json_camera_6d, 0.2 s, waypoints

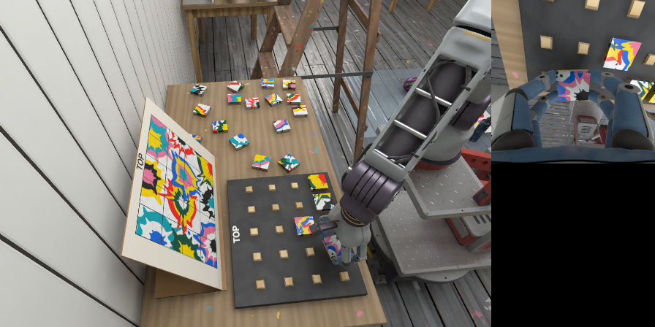R 219 195 702, 1 62 78, -27 -75 60, 45, tips 19 -30 146, 18 31 146, -18 31 146, -18 -31 146. Camera 746, -1 -63 -78
{"arm": {"position": [0.219, 0.195, 0.702], "rotation": [-0.964, 0.212, -0.161, -0.266, -0.751, 0.604], "gripper": 0.045, "thumb": [0.019, -0.030, 0.146], "index": [0.018, 0.031, 0.146], "middle": [-0.018, 0.031, 0.146], "ring": [-0.018, -0.031, 0.146]}}

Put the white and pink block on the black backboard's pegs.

{"arm": {"position": [0.234, 0.228, 0.678], "rotation": [-0.990, 0.109, -0.084, -0.138, -0.768, 0.625], "gripper": 0.031, "thumb": [0.019, -0.022, 0.144], "index": [0.018, 0.017, 0.143], "middle": [-0.018, 0.016, 0.143], "ring": [-0.018, -0.016, 0.143]}}
